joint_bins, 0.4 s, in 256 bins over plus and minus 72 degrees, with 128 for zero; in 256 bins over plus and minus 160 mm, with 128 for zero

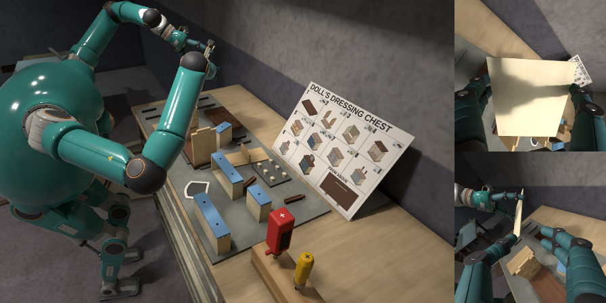R joints 91 67 -26 107 111 -57 97, 530 -45 342, 24 89 -38, 86 -38 -33, 38, tips 0 -30 146, 12 25 147, -12 25 147. L joints -26 130 78 118 -97 57 26, 547 174 298, 73 -22 -65, 39 -64 66, 125, tips 0 73 146, 12 -69 147, -12 -69 147. Torso joints 381. Base. Camera 401 -963 689, 17 78 -60, 98 -22 0

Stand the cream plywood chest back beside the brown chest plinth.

132 120 128 123 132 128 129 48 128 133 127 128 122 127 128 123 127 131 139 132 135 100 124 132 222 128 128 128 128 128 128 128 128 128 127 128 128 128
